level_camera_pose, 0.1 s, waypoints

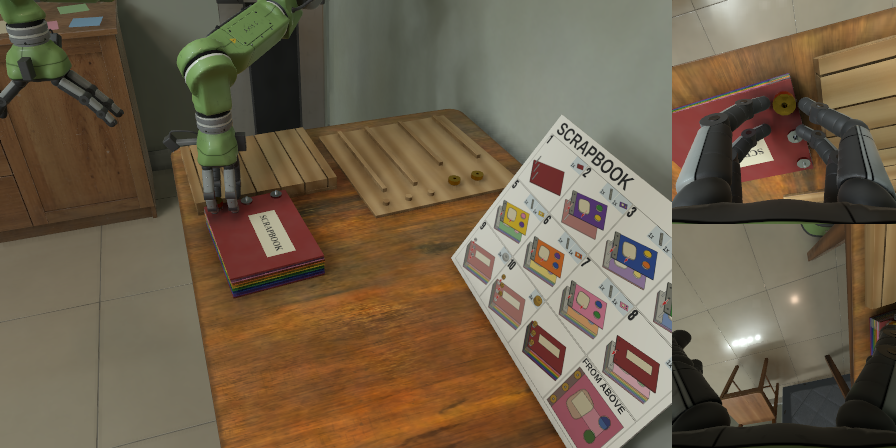R -491 457 918, 0 100 0, 100 0 4, 126, tips 18 -100 127, 18 103 129, -18 101 129, -18 -103 128. L -206 592 884, 0 100 0, -6 0 100, 31, tips 18 23 147, 18 -23 147, -18 -23 147, -18 23 146. Base. Camera 654, 0 59 81, 100 0 0
R377614480500600500600500504126t500500500i500500500m500500500r500500500 L448648471500600500494500600031t500500500i500500500m500500500r500500500 B500500500

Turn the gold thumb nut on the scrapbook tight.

Rt500499499m500501500 L448648472500600500481500598031r500498500
